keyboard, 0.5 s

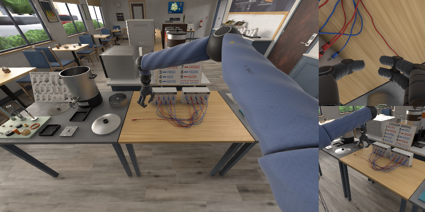R -106 588 731, -4 100 6, -65 2 -76, 30, tips 0 -27 159, 15 26 160, -15 26 160. Base. Camera 710, 0 64 77, 100 0 0

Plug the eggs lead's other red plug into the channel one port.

> a67 f37 s50 k1 q37 l1
